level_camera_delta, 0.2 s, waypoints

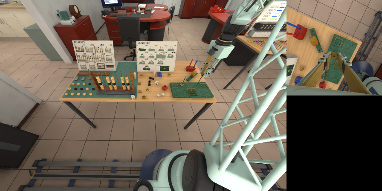R 515 515 649, 0 100 0, 27 0 -96, 29. Base. Camera 1447, 0 79 62, 100 0 0

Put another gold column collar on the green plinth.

R500509501500500500491 B500500500
